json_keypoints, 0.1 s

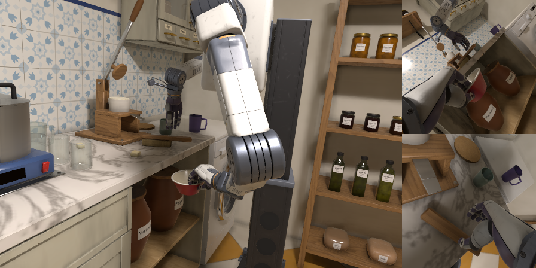R 354 -287 969, -10 29 -95, 32 -90 -31, 60, tips 15 9 125, 21 84 126, 4 85 126, -13 85 121, -27 87 109. L 140 -41 814, 53 -39 -76, -49 59 -64, 0, tips 15 -39 124, 21 -54 125, 4 -51 125, -13 -53 121, -27 -51 108. Camera -76 907 1216, 22 -95 -21, -97 -24 7
{"right": {"points": [365.3, -322.3, 1082.8, 341.1, -251.1, 981.0, 366.7, -323.0, 956.3], "thumb": [15.1, 9.4, 124.6], "index": [21.1, 84.4, 125.5], "middle": [4.4, 84.8, 125.7], "ring": [-13.0, 84.6, 121.2], "little": [-27.3, 86.5, 109.4]}, "left": {"points": [76.7, 5.4, 904.7, 135.1, -34.9, 807.5, 144.9, -46.7, 820.3], "thumb": [15.1, -39.1, 123.7], "index": [21.2, -54.1, 125.4], "middle": [4.0, -51.5, 125.2], "ring": [-12.9, -53.0, 121.0], "little": [-26.7, -50.8, 108.5]}}

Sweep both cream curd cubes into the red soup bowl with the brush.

{"right": {"points": [367.0, -290.5, 1080.2, 348.4, -236.4, 967.4, 374.8, -310.9, 955.6], "thumb": [15.2, 9.3, 124.6], "index": [21.0, 84.5, 125.6], "middle": [4.4, 84.6, 125.7], "ring": [-12.9, 84.8, 121.2], "little": [-27.2, 86.5, 109.4]}, "left": {"points": [76.7, 5.7, 904.9, 135.2, -34.8, 807.7, 145.1, -46.7, 820.7], "thumb": [10.3, -71.3, 106.6], "index": [18.9, -31.5, 113.7], "middle": [4.7, -42.4, 120.1], "ring": [-11.6, -47.2, 118.2], "little": [-26.7, -48.9, 107.5]}}
